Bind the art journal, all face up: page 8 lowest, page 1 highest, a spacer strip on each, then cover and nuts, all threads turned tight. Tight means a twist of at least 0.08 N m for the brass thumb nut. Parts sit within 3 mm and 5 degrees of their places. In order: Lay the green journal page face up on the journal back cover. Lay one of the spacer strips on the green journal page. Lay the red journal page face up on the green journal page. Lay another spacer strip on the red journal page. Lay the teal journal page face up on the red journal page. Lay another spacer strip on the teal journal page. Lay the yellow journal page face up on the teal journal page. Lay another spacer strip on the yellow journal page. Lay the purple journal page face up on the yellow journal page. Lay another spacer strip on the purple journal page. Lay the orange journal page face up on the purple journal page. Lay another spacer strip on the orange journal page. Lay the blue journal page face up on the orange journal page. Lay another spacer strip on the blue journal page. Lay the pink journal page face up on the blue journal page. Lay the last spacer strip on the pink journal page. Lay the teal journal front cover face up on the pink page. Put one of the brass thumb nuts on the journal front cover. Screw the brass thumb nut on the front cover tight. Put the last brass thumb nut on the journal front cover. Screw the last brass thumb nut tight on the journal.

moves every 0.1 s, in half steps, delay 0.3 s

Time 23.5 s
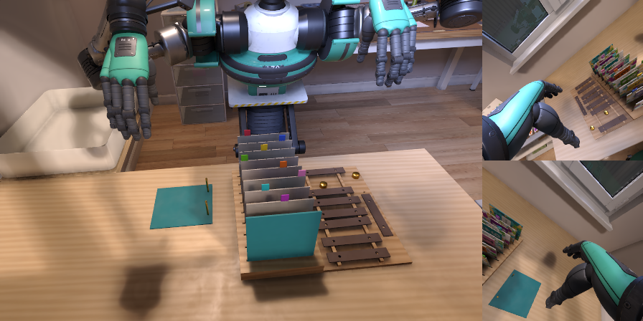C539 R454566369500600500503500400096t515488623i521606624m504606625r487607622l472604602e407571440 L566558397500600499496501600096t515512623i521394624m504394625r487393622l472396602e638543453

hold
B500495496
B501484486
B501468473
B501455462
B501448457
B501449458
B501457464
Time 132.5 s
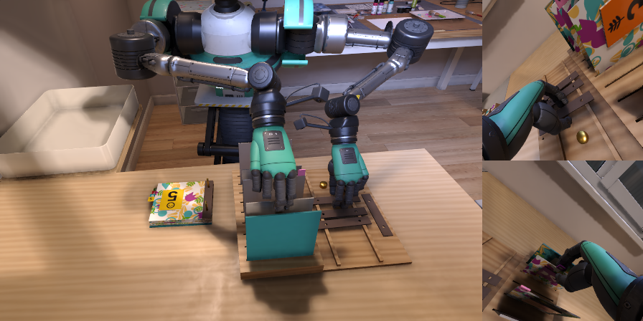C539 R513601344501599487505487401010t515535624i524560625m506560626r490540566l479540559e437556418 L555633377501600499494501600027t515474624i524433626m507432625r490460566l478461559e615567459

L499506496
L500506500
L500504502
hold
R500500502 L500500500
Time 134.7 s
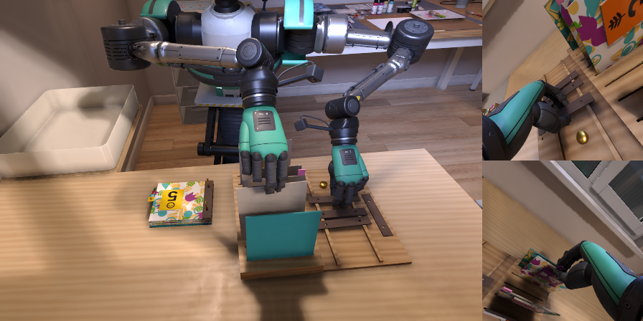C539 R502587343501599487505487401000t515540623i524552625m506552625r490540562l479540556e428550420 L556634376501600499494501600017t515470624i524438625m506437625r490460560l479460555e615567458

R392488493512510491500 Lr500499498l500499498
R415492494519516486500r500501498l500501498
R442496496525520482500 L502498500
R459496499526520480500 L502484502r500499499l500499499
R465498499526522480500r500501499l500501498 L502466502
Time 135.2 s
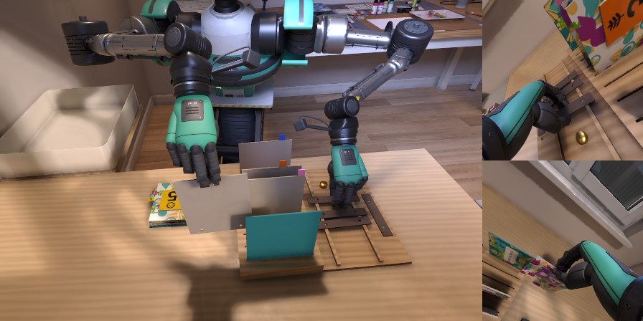C539 R477583342506600492500492400000t515540623i524552625m506552625r490541558l479540553e409550424 L555634376501600499494501600017t515470624i524438625m506437625r490459557l478459552e615567458

R463500500528522480500 L504440501
R462502502528522480500 L506418501500502500500
R462504504526522478500r500501499 L508400500502508500500
R463508508524524478500 L506392501504518499500
R461514510524524478500 L504388501503526497500
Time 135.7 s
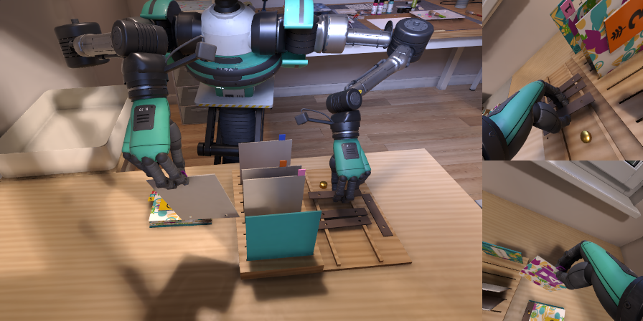C539 R467582342524596513482517403000t515540623i524552625m506552625r490542557l478542551e407552425 L556625376501600499494501600017t515470624i524438625m506437625r490458556l478458551e616566461

R460516513524522478500 L498390498503532497500
R458518513524522478500 L483400497503536495500
R460520515524524478500 L466416495505538495500
R461522517524524478500 L447440493505540495500e486484446
R461526519526524478500 L430462490505540497500e480478437
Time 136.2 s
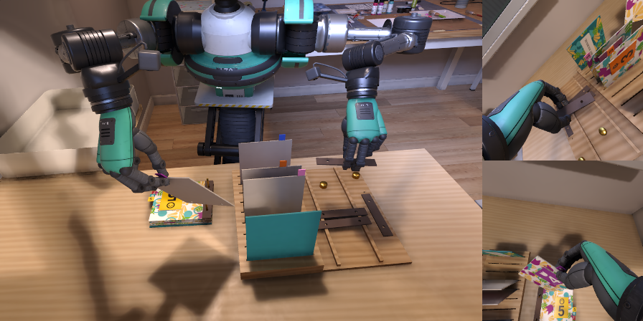C539 R458585345546585525470542414000t515540623i524552625m506552625r490542556l478542550e402556426 L557598376502600501514499599017t515470624i524438625m506437625r490458556l478458551e616563461

R462526523524524478500 L414482488505538497500e472476428
R463532526524524478500 L405494488505538497500e465478424
R466536530524522478500 L399500487505538495500e456480419
R466536532524522478500 L399498487503538495500e453482424
R466536534524524478500 L399500487503538497500e445480426
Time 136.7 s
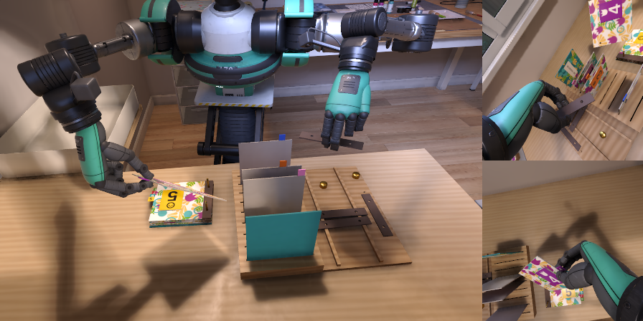C539 R448592351569566529463567435000t515540623i524552625m506552625r490542556l478542550e394562431 L538587374508600504549493587017t515470624i524438625m506437625r490458556l478458551e610558445

R469538535524524478500 L401500488503538497500e442484431
R471538537524524477500 L399498489505538497500
R473538538524522477500 L399500487505538497500
R474538540524522478500 L399502487503538497500
R478538542522522479500 L403504488503538497500
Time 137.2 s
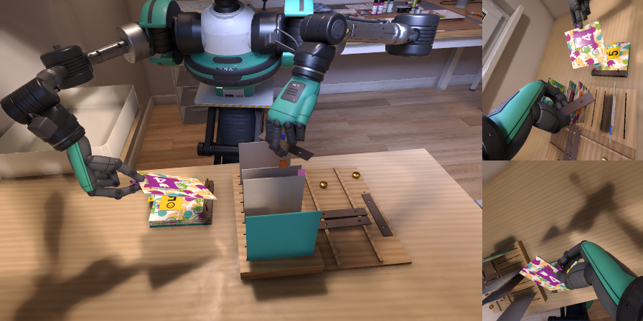C539 R442600359584548525466583456000t515540623i524552625m506552625r490542556l478542550e383570439 L515587371513599504573488568017t515470624i524438625m506437625r490458556l478458551e595554425

R481538543522522481500 L416514489503538497500
R483538545522520481500 L431530492503538497500e435504465
R483538547522520479500t501515495m500492496r499501500 L448546495503536497500e449514474
R485536546520520479500 L464560495503534497500e461524480
R485536542521520481500 L479574498503532497500
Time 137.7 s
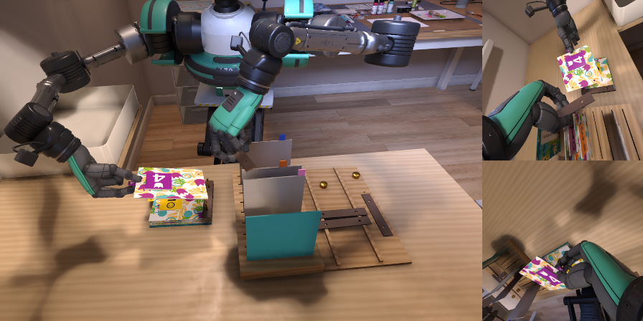C539 R436609369595527514476595480000t515540623i524552625m506552625r490542556l478542550e375577451 L491589367518598504590482539017t515470624i524438625m506437625r490458556l478458551e576554412

R487532535517516484500 L489578498503532497500
R492530522510510490500 L494574499503528497500
R498526509 L496560501502522498500
R500518502502500500500 L498534500500512500500
L500512500
